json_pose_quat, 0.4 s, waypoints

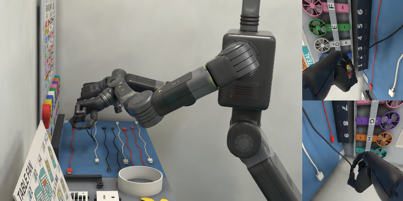R 692 -283 103, 43 -64 -64, 83 56 0, 5, tips 17 33 106, 20 60 108, 6 45 62, -10 43 56, -22 42 51. L 568 119 105, 3 77 -64, -100 4 0, 2, tips 18 -36 106, 19 -59 108, 6 -45 62, -10 -43 55, -22 -42 50. Base. Camera -12 1591 601, 20 -95 -23, -97 -22 6
{"right": {"position": [0.692, -0.283, 0.103], "rotation": [0.373, 0.427, 0.799, -0.198], "gripper": 0.005, "thumb": [0.017, 0.033, 0.106], "index": [0.020, 0.060, 0.108], "middle": [0.006, 0.045, 0.062], "ring": [-0.010, 0.043, 0.056], "little": [-0.022, 0.042, 0.051]}, "left": {"position": [0.568, 0.119, 0.105], "rotation": [0.305, -0.627, 0.654, 0.293], "gripper": 0.002, "thumb": [0.018, -0.036, 0.106], "index": [0.019, -0.059, 0.108], "middle": [0.006, -0.045, 0.062], "ring": [-0.010, -0.043, 0.055], "little": [-0.022, -0.042, 0.050]}, "base": [0.000, 0.000, 0.000]}

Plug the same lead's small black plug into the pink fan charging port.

{"right": {"position": [0.665, -0.295, 0.107], "rotation": [0.372, 0.426, 0.801, -0.198], "gripper": 0.000, "thumb": [0.019, 0.043, 0.101], "index": [0.020, 0.049, 0.102], "middle": [0.006, 0.046, 0.061], "ring": [-0.010, 0.044, 0.055], "little": [-0.022, 0.042, 0.050]}, "left": {"position": [0.592, 0.071, 0.110], "rotation": [0.347, -0.514, 0.746, 0.241], "gripper": 0.001, "thumb": [0.019, -0.045, 0.101], "index": [0.020, -0.049, 0.102], "ring": [-0.010, -0.043, 0.056], "little": [-0.022, -0.042, 0.051]}, "base": [0.000, 0.000, -0.001]}
